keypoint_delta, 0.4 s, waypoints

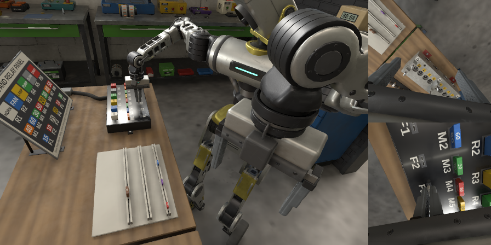R -189 582 906, 0 100 0, -96 0 -27, 4. L 123 267 198, 0 100 0, 75 0 -66, 110. Base. Camera 634, 5 62 78, 100 -8 0

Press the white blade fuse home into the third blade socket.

R500510500496500499504500501 L500500500 B500500501
